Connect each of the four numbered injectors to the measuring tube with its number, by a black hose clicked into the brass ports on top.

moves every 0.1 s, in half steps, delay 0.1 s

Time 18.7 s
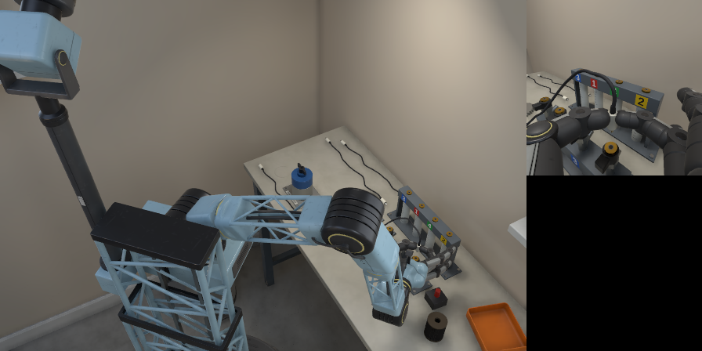C545 R597844510546513588588500453005t500483657i530596676m500511659r470596676e532725434

R496532493506500500500t500520487i500499500m500470479r500499500
R497534492t500521486m500469478
R498524496t500522485m500467476
R497520500
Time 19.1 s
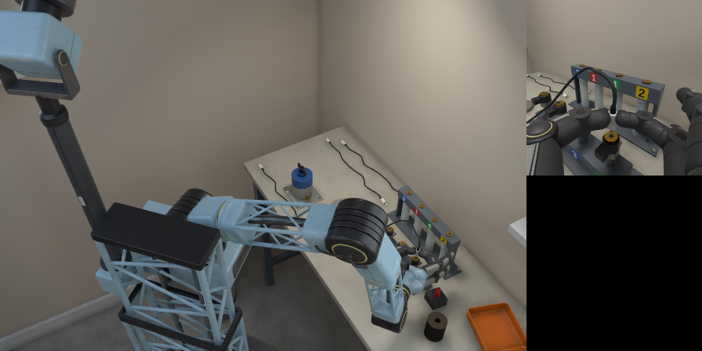C545 R597849508546510588589501453004t500483657i530595676m500511659r470595676e534731432

R497520500
R501514499
hold
hold
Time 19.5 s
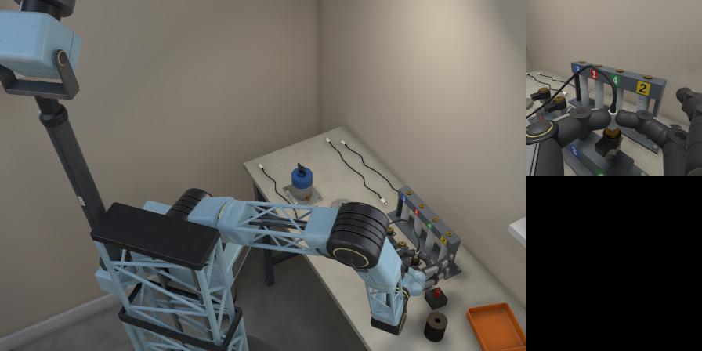C545 R596852509546510588589500454004t500484657i530595676m500511660r470595676e535734432

R499506499
hold
hold
R499510499503500500500
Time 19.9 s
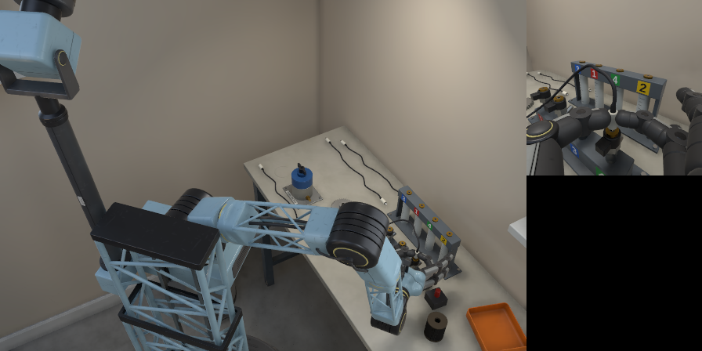C545 R596852508546510588589501453004t500484657i530595676m500511660r470595676e535734432

R499516499506500500500
R499520499506500500500
R499522499t500521486m500466473
R500522500
